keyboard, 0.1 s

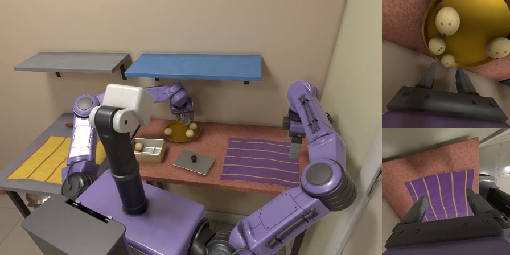R 325 627 721, 0 100 0, -23 0 -97, 94. L -66 673 1018, 10 86 50, -99 10 3, 49. Base. Camera 1536, -4 59 81, 100 6 0

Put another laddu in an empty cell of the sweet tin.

L> f7 w1
